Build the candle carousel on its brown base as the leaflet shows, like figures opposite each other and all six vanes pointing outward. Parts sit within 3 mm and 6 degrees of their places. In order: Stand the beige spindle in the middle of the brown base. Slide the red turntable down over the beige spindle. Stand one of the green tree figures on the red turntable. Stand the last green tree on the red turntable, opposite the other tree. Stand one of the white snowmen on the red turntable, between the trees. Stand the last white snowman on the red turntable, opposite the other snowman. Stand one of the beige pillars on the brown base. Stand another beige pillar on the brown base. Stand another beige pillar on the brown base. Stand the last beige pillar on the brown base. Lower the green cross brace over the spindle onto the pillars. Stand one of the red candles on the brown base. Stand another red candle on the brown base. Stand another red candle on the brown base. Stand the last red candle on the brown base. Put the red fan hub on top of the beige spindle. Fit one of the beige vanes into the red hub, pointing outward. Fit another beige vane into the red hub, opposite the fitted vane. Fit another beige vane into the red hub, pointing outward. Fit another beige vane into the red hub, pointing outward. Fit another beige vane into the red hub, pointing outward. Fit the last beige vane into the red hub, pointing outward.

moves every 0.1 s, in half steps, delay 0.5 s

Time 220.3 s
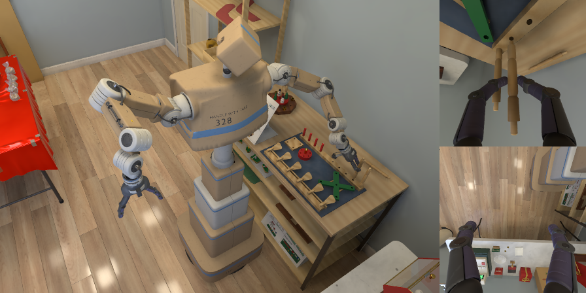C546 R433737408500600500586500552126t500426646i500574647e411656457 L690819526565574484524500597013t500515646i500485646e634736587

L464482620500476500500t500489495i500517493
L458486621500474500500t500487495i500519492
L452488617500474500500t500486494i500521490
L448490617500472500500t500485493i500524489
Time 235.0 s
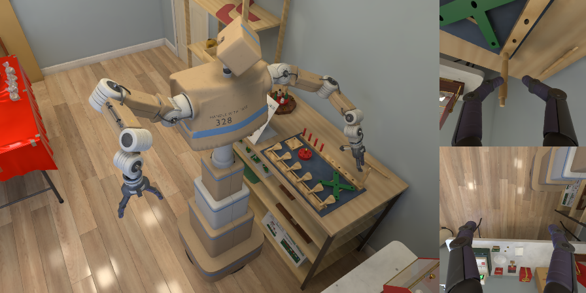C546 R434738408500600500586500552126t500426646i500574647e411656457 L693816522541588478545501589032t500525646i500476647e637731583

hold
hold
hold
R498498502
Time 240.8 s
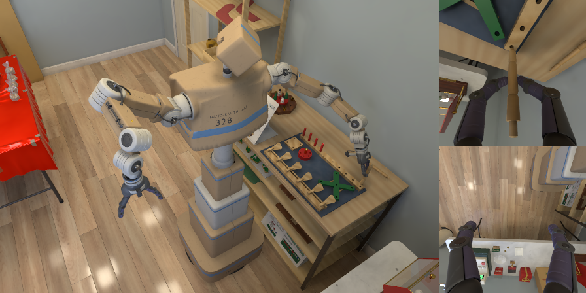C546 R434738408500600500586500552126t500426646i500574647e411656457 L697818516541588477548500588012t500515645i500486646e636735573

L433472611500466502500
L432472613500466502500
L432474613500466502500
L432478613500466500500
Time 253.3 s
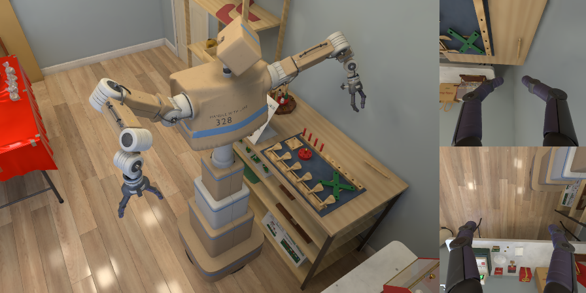C546 R434737408500600500586500552126t500426646i500574647e411656457 L694766585534583456578500562032t500524645i500476646e636677588

hold
L496496502
hold
L496496502
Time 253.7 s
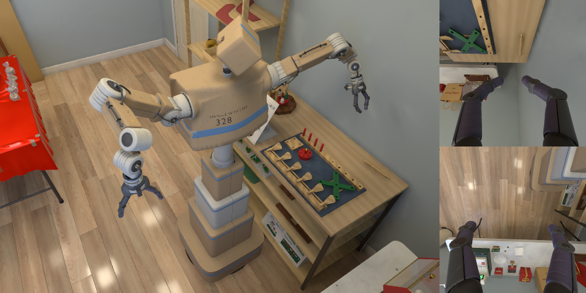C546 R434737408500600500586500552126t500426646i500574647e411656457 L696766583533582454581500559032t500524645i500476646e636678589

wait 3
B503500500
B511500500
B520501500
B528501500
B535501500
B541501500
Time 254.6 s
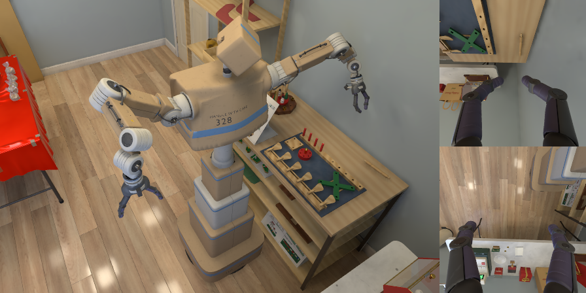C546 R434737408500600500586500552126t500426646i500574647e411656457 L696766583533582454581500559032t500524645i500476646e636678589

B545502500
B547502500
B546502500
B544501500
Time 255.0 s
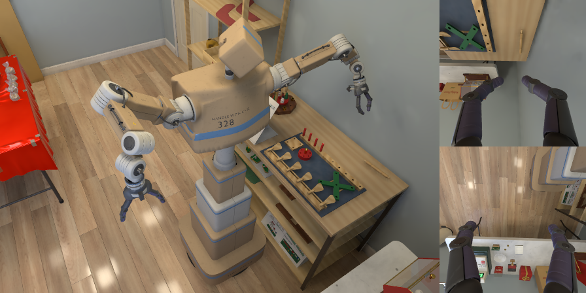C546 R437737403500600500586500552126t500426646i500574647e415656451 L699766577533582454581500559032t500524645i500476646e640678583

B539501500
B532501500
B523501500
B515501500
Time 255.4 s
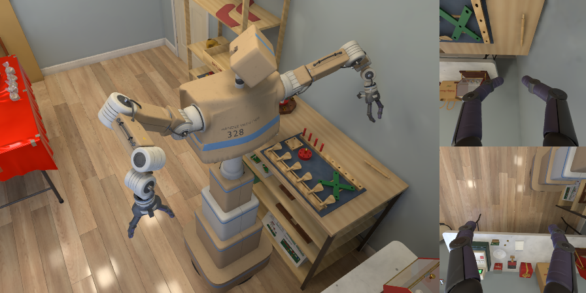C546 R447738387500600500586500552126t500426646i500574647e424656436 L709766562533582454581500559032t500524645i500476646e649678568

hold
hold
hold
hold
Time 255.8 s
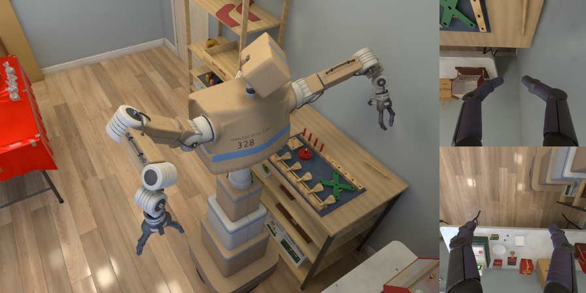C546 R456738373500600501586500552126t500426646i500574647e433656423 L718766548533582454581500559032t500524645i500476646e658678555

hold
hold
hold
hold
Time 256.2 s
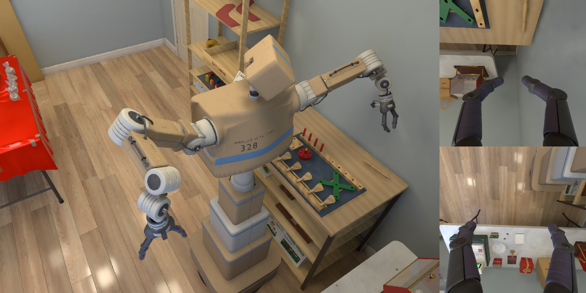C546 R458737371500600500586500552126t500426646i500574647e435656420 L720766546533582454581500559032t500524645i500476646e660678552

hold
R496502502 L496500502
R498510500e502510498 L498508500e494504510
R498520500e502522498 L498518500e490510516
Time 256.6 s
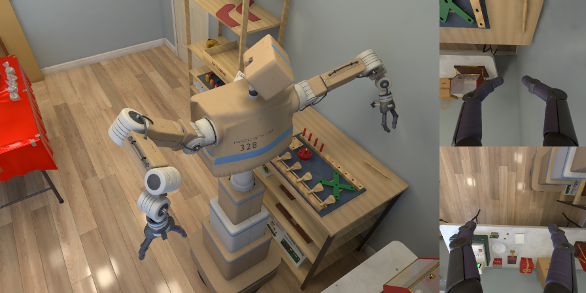C546 R458737371500600500586500552126t500426646i500574647e435656420 L720766545533582454581500559032t500524645i500476646e660678552

R496528500e502532500 L496528500e488520516
R496538502e502540500 L496536502e490528514
R496546502e500546498 L498544502e490536514
R498554502e498550494 L496552500e494544516
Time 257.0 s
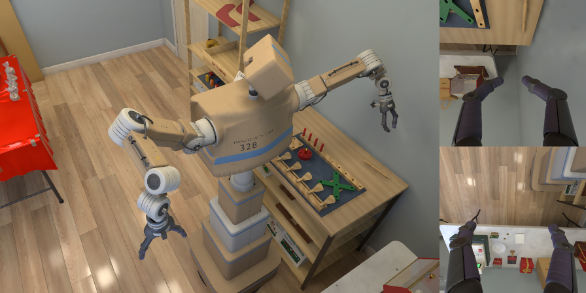C546 R458738371500600500586500552126t500426646i500574647e435656420 L720766546533582454581500559032t500524645i500476646e660678552

R498552500e498548496 L496548500e494542512
R498546500e500546498 L498542500e494540508
R496540502e502544500 L498538502e494538506
R496542502e502546500 L498542502e496542506
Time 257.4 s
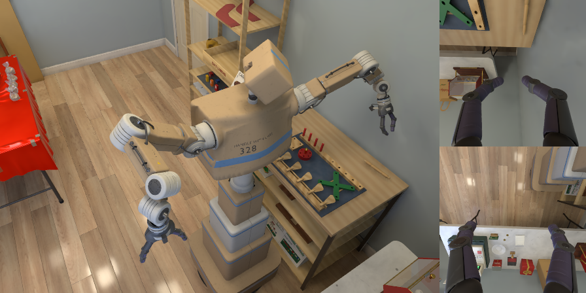C546 R458744371500600500586500552126t500426646i500574647e435662420 L720773546533582454581500559032t500524645i500476646e658682555

R498542502e502544498 L498540502e496540506
R498542500e502544498 L496540500e496540506
R498544502e502546498 L496542500e496542506
R496544502e500546498 L498542502e496542506
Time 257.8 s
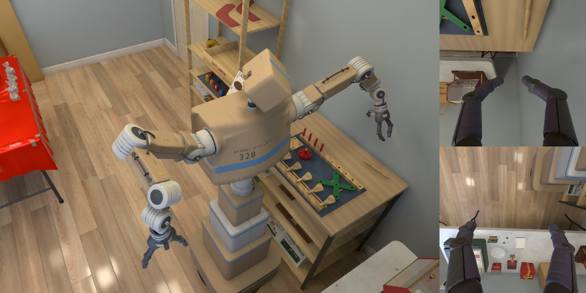C546 R458754371500600500586500552126t500426646i500574647e435672419 L720783546533582454581500559032t500524645i500476646e657691558

R496542502e500544498 L498540502e496542506
R498542500e502544498 L498540500e496542506
R498544500e502544498 L498542500e496542504
R498542500e502544498 L498540500e496542504
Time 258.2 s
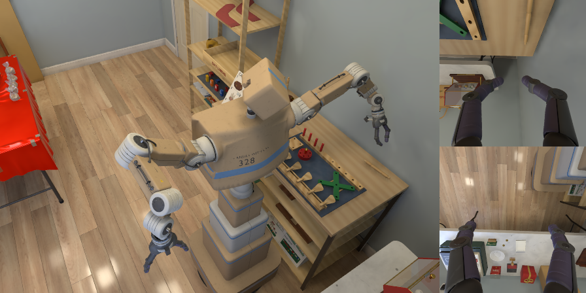C546 R458763371500600500586500552126t500426646i500574647e435681419 L720792546533582454581500559032t500524645i500476646e656700560

R496540502e500542498 L496538502e496540504
R496540502e500542498 L496538502e496540506
R498540502e502542498 L498538502e496540504
R498542500e502544498 L498540500e496544504
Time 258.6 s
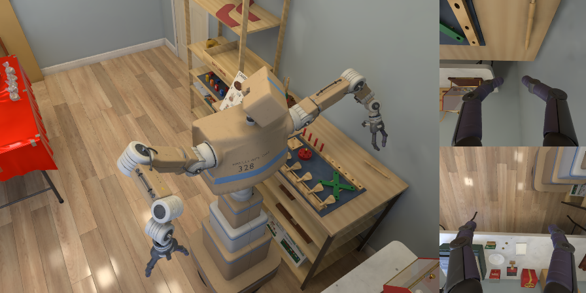C546 R458772371500600500586500552126t500426646i500574647e435690419 L720801546533582454581500559032t500524645i500476646e655708561

R498542500e502544498 L498540500e496542504
R496542502e500544498 L498540500e496542506
R496540502e500542498 L498538502e496540506
R498538502e502542498 L498536502e494540508
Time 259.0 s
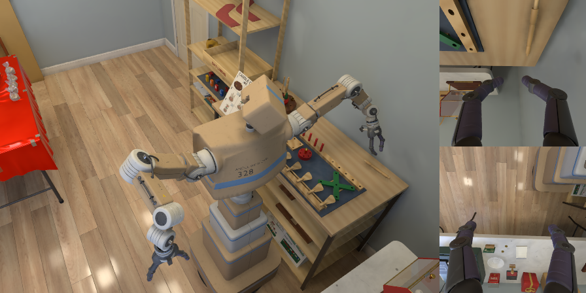C546 R458781371500600500586500552126t500426646i500574647e434699419 L720810546533582454581500559032t500524645i500476646e654717562

R498532500e504538500 L498530500e492536506
R498522500e504532502 L498522500e490528506
R496510502e504518502 L498510502e492516506
R496504502 Le494506506
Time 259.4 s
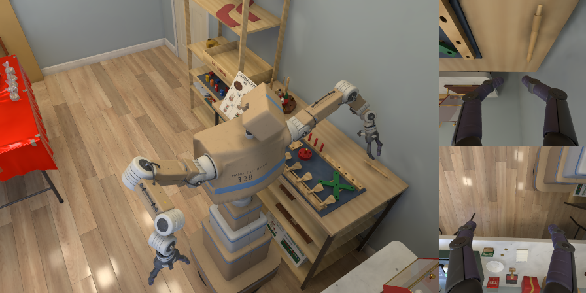C546 R458790371500600500586500552126t500426646i500574647e434708419 L720819546533582454581500559032t500524645i500476646e654725563

hold
hold
L498498500
hold
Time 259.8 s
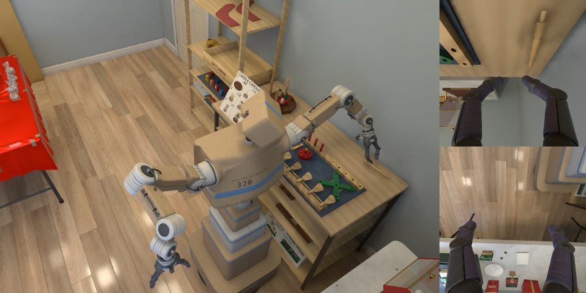C546 R458797371500600500586500552126t500426646i500574647e435716419 L720826546533582454581500559032t500524645i500476646e652733565

L500500502
L504504506
L510510512
L520520518
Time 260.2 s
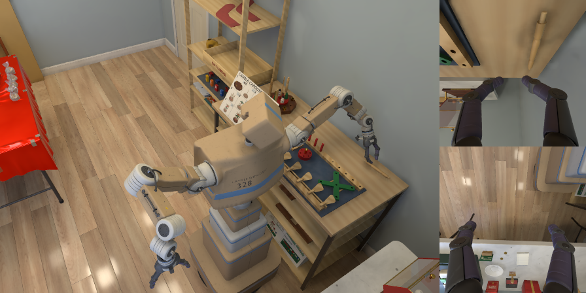C546 R458798371500600500586500552126t500426646i500574647e435717420 L720826546533582454581500559032t500524645i500476646e651734566

L528532524502498500500
L534542528
L534546526
L530546524
L522536520502498500500
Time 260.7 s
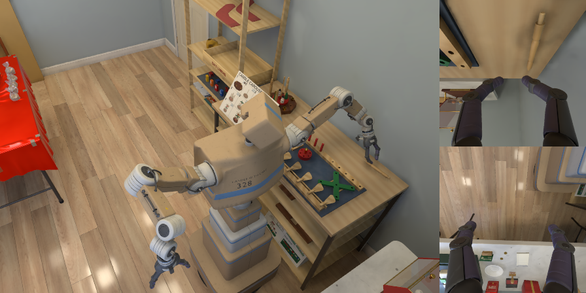C546 R458798371500600500586500552126t500426646i500574647e435717419 L721827547533582454581500559032t500524645i500476646e652736566

L512520514
L506508506
L502504504
hold
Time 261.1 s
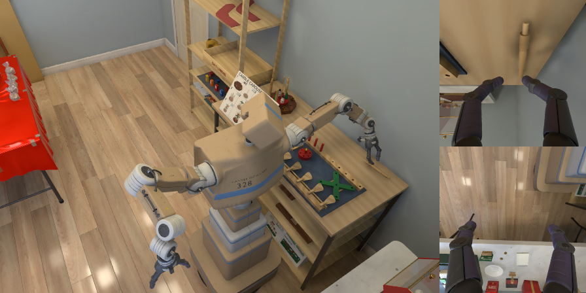C546 R458798371500600500586500552126t500426646i500574647e435717419 L728836552533583454581500559032t500524645i500476646e656748568

hold
hold
hold
hold
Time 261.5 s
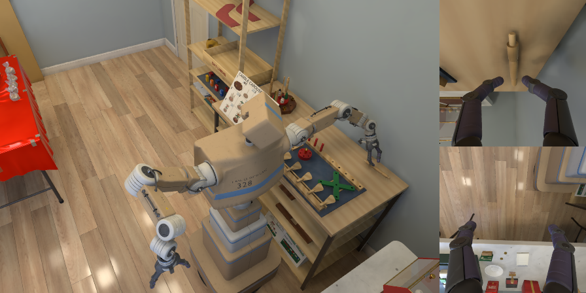C546 R458798371500600500586500552126t500426646i500574647e435717419 L732842554533583455580500559032t500524645i500476646e657757568

hold
L500502498
L502508494
L506516490
L510522488498500498500
L510526486
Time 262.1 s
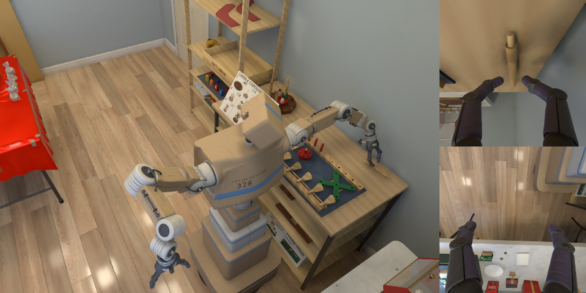C546 R458798371500600500586500552126t500426646i500574647e435717419 L732842555533583456580500560032t500524645i500476646e658758568

L510524484
L506516490
L502508494
L498502498
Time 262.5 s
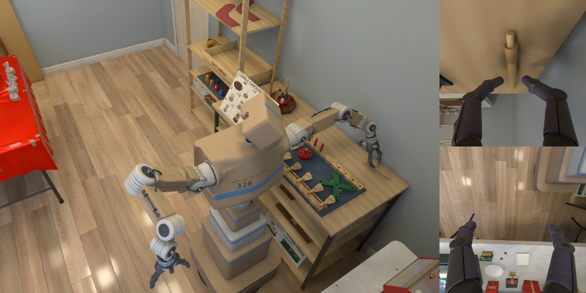C546 R458798371500600500586500552126t500426646i500574647e435717419 L733845553533583455580500560032t500524645i500476646e658760567

hold
hold
hold
Lt500496500i500504500
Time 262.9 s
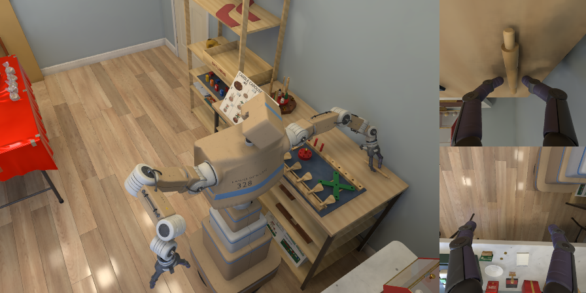C546 R458798371500600500586500552126t500426646i500574647e435717419 L735850550533583455580500559032t500524645i500476646e659766566

hold
Li500504500
Lt500496500i500504500
Li500504500
Lt500496500i500504500
Lt500496500i500504500
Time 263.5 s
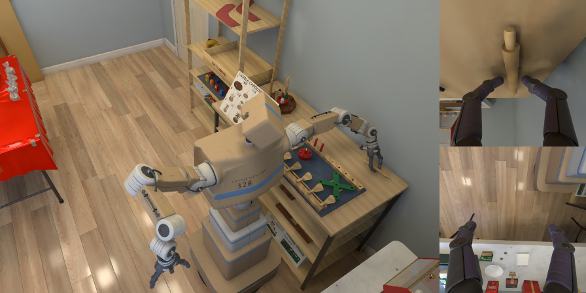C546 R458798371500600500586500552126t500426646i500574647e435717419 L735850550533583455580500560030t500524645i500477646e659766566

Li500504500
Lt500496500i500504500
Lt500500501i500501500
Lt500494498i500510496
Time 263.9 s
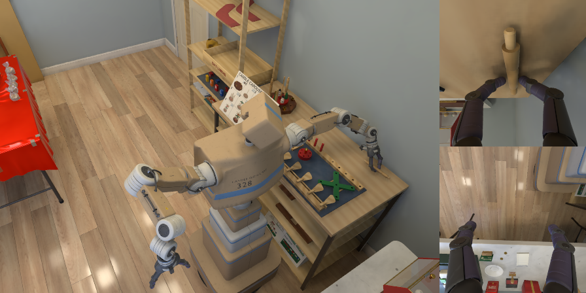C546 R458798371500600500586500552126t500426646i500574647e435717419 L735850550533583455580500560021t500519645i500481646e659766566

Lt500489495i500519492
Lt500485493i500524489
L498498500t500490496i500515494
Lt500492496i500512495
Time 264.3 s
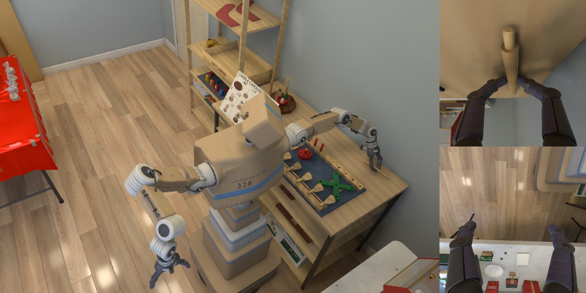C546 R458798371500600500586500552126t500426646i500574647e435717419 L735850550533583455580500560015t500516646i500484647e659766566

Lt500494497i500510496
Lt500494498i500508497
Lt500494498
Li500510496
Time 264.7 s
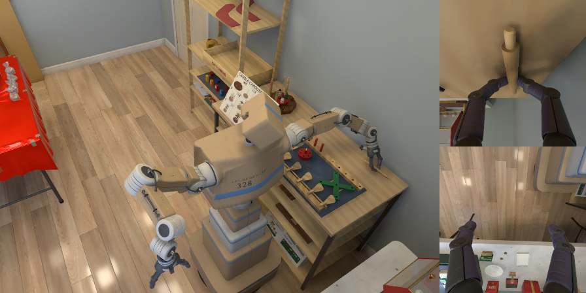C546 R458798371500600500586500552126t500426646i500574647e435717419 L735850550534583455580500560012t500514645i500486646e659766566

Lt500491496i500514494
L498494502t500494498i500509497
L496492502
L494488502
L486486506
L478484510500502500500
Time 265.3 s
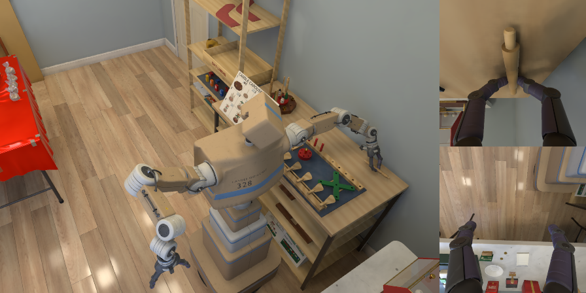C546 R458798371500600500586500552126t500426646i500574647e435717419 L735850550533583455580500560013t500515645i500485646e659766566

L466488514
L454490519500504500500
L442494523
L436494525500504500500t500493497i500510496
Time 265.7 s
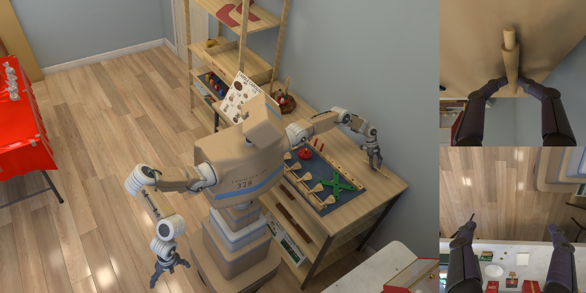C546 R458798371500600500586500552126t500426646i500574647e435717419 L735849550533583455580500560013t500515645i500485646e659765566

L432496527t500491496i500512495
L428496529500504500500t500493497i500510496
L426496529500504500500t500492497i500512495
L428496529498504502500t500490496i500515494
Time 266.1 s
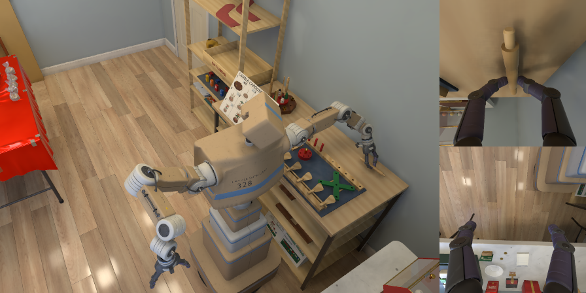C546 R458798371500600500586500552126t500426646i500574647e435717419 L727848553533583455581500558013t500515645i500485646e658759568

L432498527498506502500t500489496i500517493
L434498525t500487494i500519491
L438498525500504500500t500486494i500522490
L444498523t500488495i500518492
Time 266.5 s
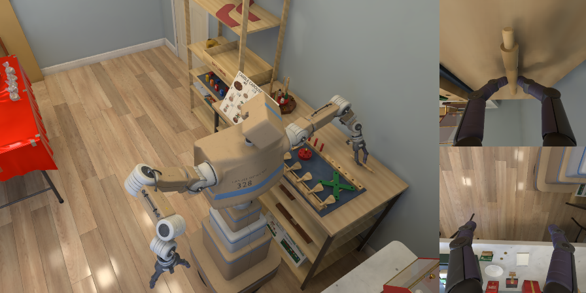C546 R458798371500600500586500552126t500426646i500574647e435717419 L714848559532583454582499557013t500514645i500485646e655751570

L454500519500504500500t500494498i500511496
L462502515t500495498i500508497
L472502510
L482500506
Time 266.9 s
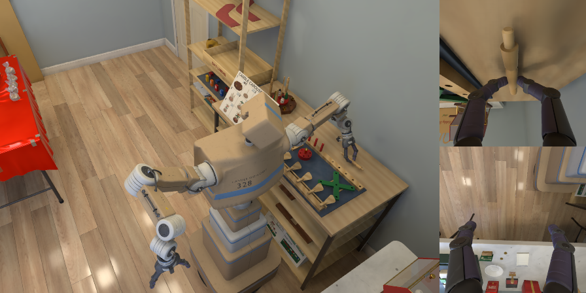C546 R458798371500600500586500552126t500426646i500574647e435717419 L700848564531583453584500555012t500514645i500485646e653748571

L492498504
L494498504
hold
hold
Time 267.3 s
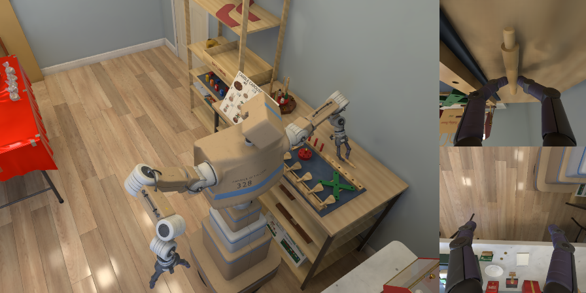C546 R458798371500600500586500552126t500426646i500574647e435717419 L691848568530583453585499553013t500515645i500485646e653747572

hold
hold
hold
hold
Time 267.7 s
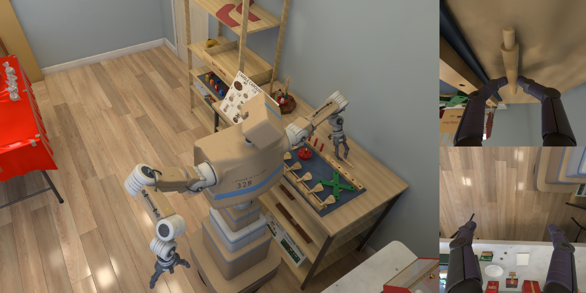C546 R458798371500600500586500552126t500426646i500574647e435717419 L690848568530583453585500553013t500515645i500485646e652747572

L498498500
L498500500
L498502500
L498504502
hold
L498502500
hold
L498500502
L498500502
